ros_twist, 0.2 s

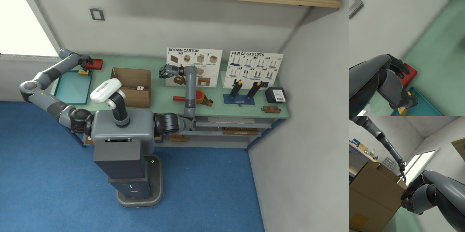R 524 -194 1027, 13 63 -76, 14 75 65, 0, tips 17 41 123, 24 52 124, 6 50 124, -13 51 121. L 671 347 957, 2 1 -100, -93 37 -1, 55, tips 17 -11 123, 27 -82 125, 6 -83 124, -16 -83 121. Base. Camera -379 -156 2044, 49 -10 -86, -5 -100 8

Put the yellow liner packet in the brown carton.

right_twist: {linear: {x: 0.000, y: 0.000, z: 0.000}, angular: {x: 0.00, y: 0.00, z: 0.00}}
right_gripper: {position: 0.000}
right_thumb: {thumb_x: 0.000, thumb_y: 0.000, thumb_z: 0.000}
right_index: {index_x: 0.000, index_y: 0.000, index_z: 0.000}
right_middle: {middle_x: 0.000, middle_y: 0.000, middle_z: 0.000}
right_ring: {ring_x: 0.000, ring_y: 0.000, ring_z: 0.000}
left_twist: {linear: {x: 0.063, y: 0.131, z: -0.089}, angular: {x: -0.01, y: -0.01, z: 0.70}}
left_gripper: {position: 0.056}
left_thumb: {thumb_x: 0.000, thumb_y: 0.000, thumb_z: 0.000}
left_index: {index_x: 0.000, index_y: 0.000, index_z: 0.000}
left_middle: {middle_x: 0.000, middle_y: 0.000, middle_z: 0.000}
left_ring: {ring_x: 0.000, ring_y: 0.000, ring_z: 0.000}
cmd_vel: {linear: {x: 0.000, y: 0.000}, angular: {z: 0.00}}
